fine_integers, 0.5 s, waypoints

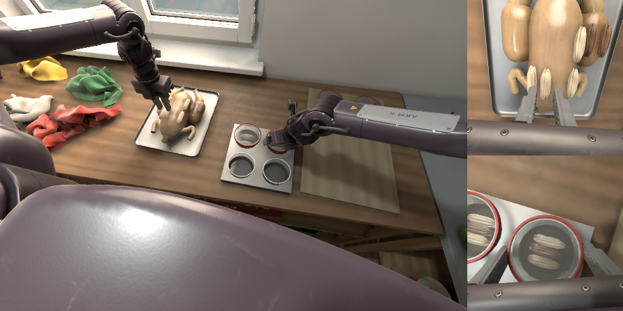R 534 -3 48, 36 21 -91, 50 -86 0, 99. L 483 417 121, 1 -5 -100, 11 -99 5, 22. Base. Camera 112 23 662, 44 16 -88, 34 -94 0
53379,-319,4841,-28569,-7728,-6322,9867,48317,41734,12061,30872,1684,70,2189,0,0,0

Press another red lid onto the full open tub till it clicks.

53425,-367,5272,-28660,-7759,-6086,8969,48610,41775,11913,30870,1681,39,2189,13,12,8
